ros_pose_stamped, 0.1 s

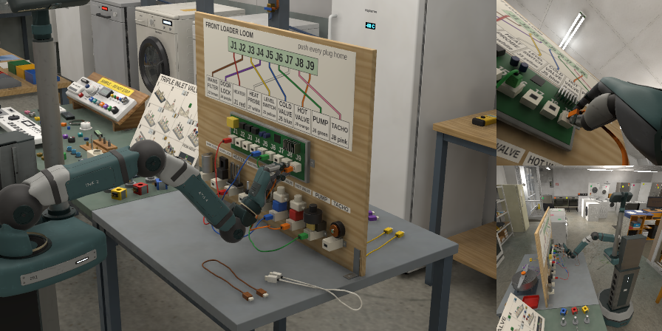R 240 749 253, 15 98 13, 11 -15 98, 0, tips 13 36 124, 17 58 126, 6 45 63. Base. Camera 1663 -769 995, -68 65 -33, 69 72 -1
pose: {position: {x: 0.2395, y: 0.7493, z: 0.2532}, orientation: {x: 0.093, y: 0.652, z: 0.753, w: 0.005}}
gripper: {position: 0.0003}
thumb: {thumb_x: 0.0128, thumb_y: 0.0361, thumb_z: 0.1244}
index: {index_x: 0.0165, index_y: 0.0579, index_z: 0.1263}
middle: {middle_x: 0.0063, middle_y: 0.0450, middle_z: 0.0629}
base: {forward: 0.0000, left: 0.0000, turn_left: 0.000}

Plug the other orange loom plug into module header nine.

pose: {position: {x: 0.2379, y: 0.7524, z: 0.2528}, orientation: {x: 0.093, y: 0.655, z: 0.750, w: 0.000}}
gripper: {position: 0.0000}
thumb: {thumb_x: 0.0163, thumb_y: 0.0523, thumb_z: 0.1188}
index: {index_x: 0.0186, index_y: 0.0411, index_z: 0.1200}
middle: {middle_x: 0.0063, middle_y: 0.0450, middle_z: 0.0628}
base: {forward: 0.0001, left: 0.0000, turn_left: 0.000}
